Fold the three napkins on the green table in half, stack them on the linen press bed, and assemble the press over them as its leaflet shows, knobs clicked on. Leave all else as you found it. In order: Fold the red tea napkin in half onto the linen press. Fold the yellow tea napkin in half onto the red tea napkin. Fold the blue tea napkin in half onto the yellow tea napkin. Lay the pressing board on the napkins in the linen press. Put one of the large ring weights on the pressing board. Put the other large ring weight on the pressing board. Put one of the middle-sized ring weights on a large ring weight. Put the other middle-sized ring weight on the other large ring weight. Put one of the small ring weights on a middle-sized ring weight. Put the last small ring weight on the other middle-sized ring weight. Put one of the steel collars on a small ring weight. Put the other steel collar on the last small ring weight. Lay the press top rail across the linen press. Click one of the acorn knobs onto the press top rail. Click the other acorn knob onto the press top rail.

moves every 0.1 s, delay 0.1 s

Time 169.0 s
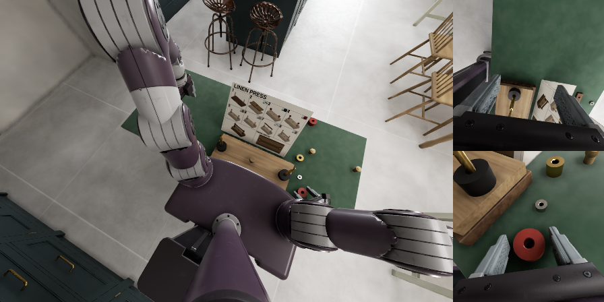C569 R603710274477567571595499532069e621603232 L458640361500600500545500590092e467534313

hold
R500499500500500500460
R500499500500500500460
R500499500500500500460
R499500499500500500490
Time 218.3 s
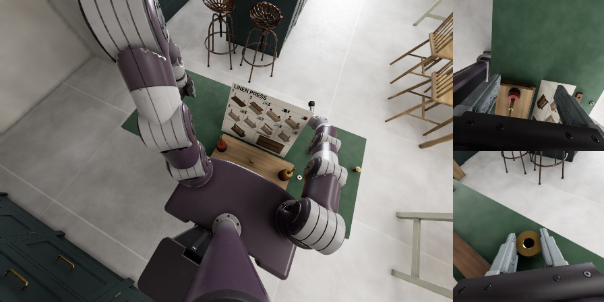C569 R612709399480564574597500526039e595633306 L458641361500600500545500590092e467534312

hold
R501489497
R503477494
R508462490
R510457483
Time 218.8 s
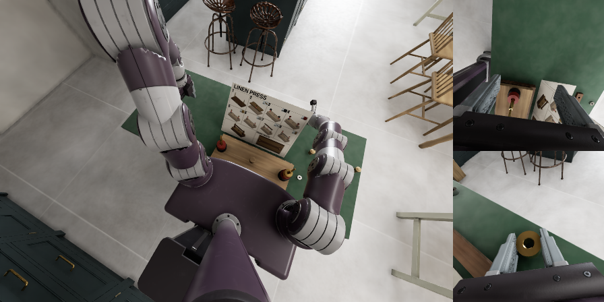C569 R613704397480565574597500526039e596627307 L458641361500600500545500590092e467534312

R515459476500499500500
R520465469
R523472465
R524476463
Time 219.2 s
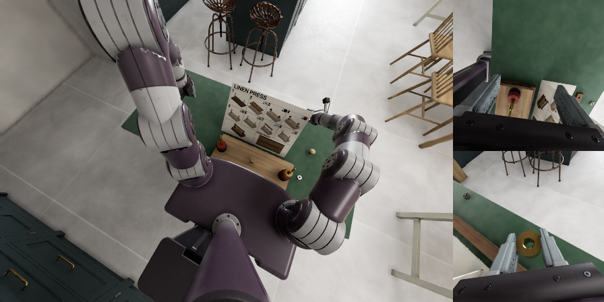C569 R620689387480564574597500526039e602606304 L458641361500600500545500590092e467534312

R524477462
R521477460
R514476458500498500500
R507477457500497500500
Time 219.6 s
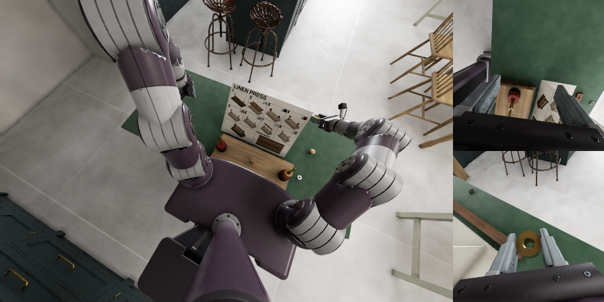C569 R629681371480564574597500526039e608594295 L458641361500600500545500590092e467534312

R498476457500496500500
R491476457500495500500
R487477457500495501500
R485477457500495501500
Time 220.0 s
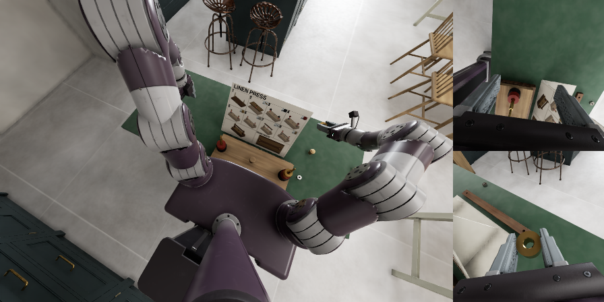C569 R628671353477565573595499531039e610581285 L458641361500600500545500590092e467534312

R485477458500495500500
R484477458500495500500
R483477458500494501500
R480478459500494501500
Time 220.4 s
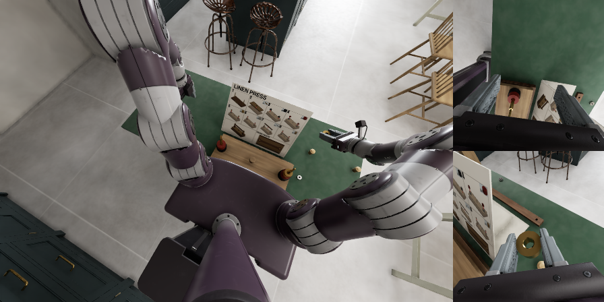C569 R621663336472564571593499537039e607569275 L458641361500600500545500590092e467534312

R473480465500492501500
R465482471500490500500
R456486482500488500500
R451490491500486501500
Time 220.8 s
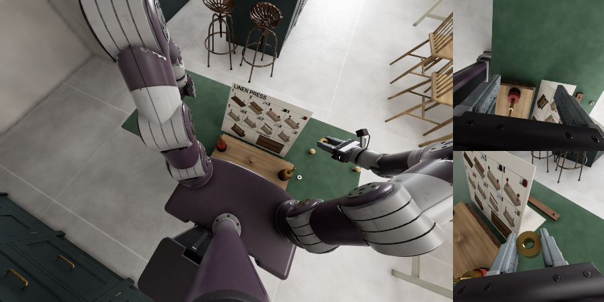C569 R610655322465565568588499547039e602559267 L458641361500600500544500590092e467534313

R448492498500485501500
R448493500501485500500
R449494501501486500500
R449495501500486500500
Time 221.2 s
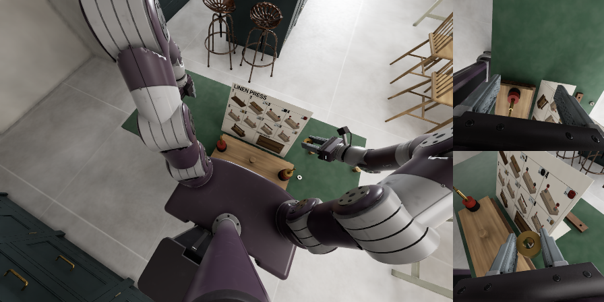C569 R588653322452565559577499564039e594554268 L458641361500600500545500590092e468534313

R450495501500486501500
R450494501501486501500
R449495502501486501500
R450496502500487500500
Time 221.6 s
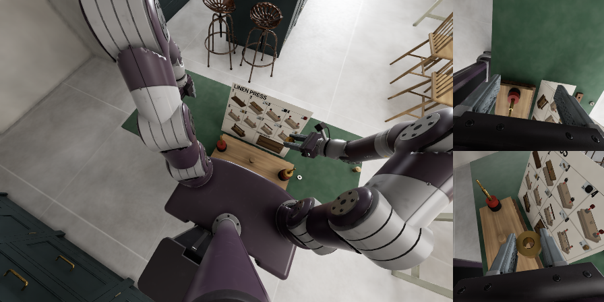C569 R568652323441565549563500577039e586552273 L458641361500600500545500590092e468534313

R450498503500489500500
R451499504501491500500
R451500505501491501500
R452500506501492501500
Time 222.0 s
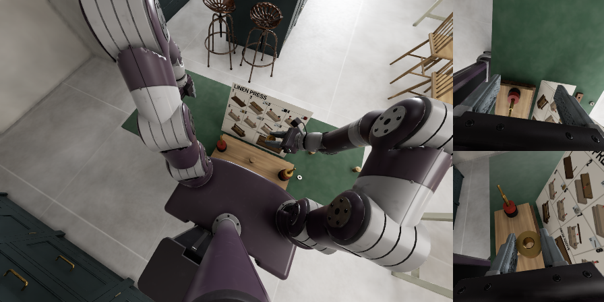C569 R547652325435565539551500586039e575551277 L458641361500600500545500590092e468534313

R452500506500492501500
R451500506500492500500
R452500506501492500500
R452501506501492501500
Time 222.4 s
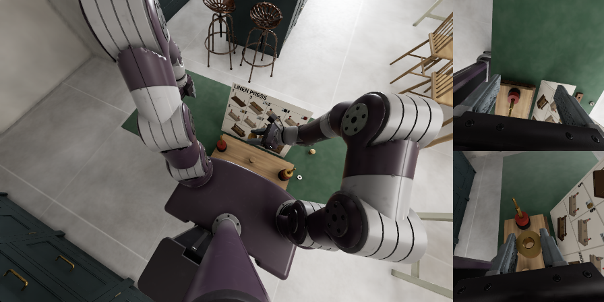C569 R527653328431565530540500591039e565552282 L458641361500600500545500590092e468534313

R452501506501491501500
R452501507501491501500
R453502509
R455502509501498500500
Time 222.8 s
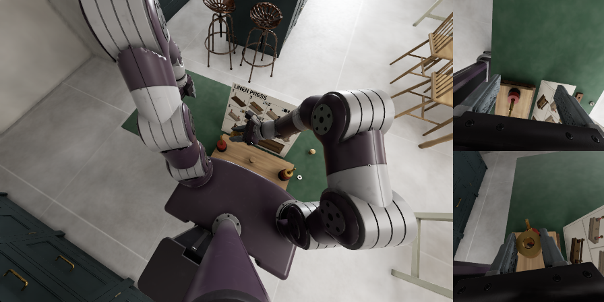C569 R506654331427565522529500596039e554555287 L458641361500600500545500590092e468534313

R464501508
R475500506
R488500503
R496498501
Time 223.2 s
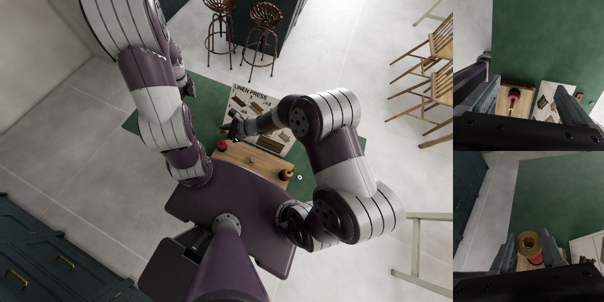C569 R493656335427565522528500596039e545558289 L458641361500600500545500590092e468534312

hold
hold
hold
hold
R501500499
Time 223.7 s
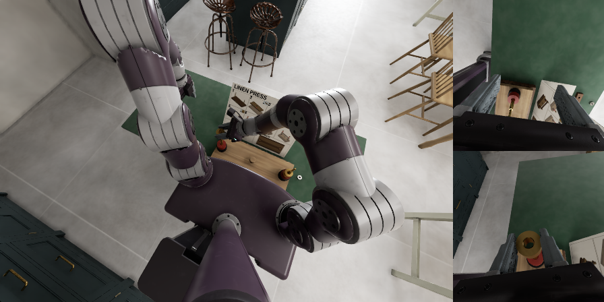C569 R493656335427565522529500596039e545559289 L458641361500600500545500590092e468534312

R501502499500500501500
R501504499
R501505499
R501504499
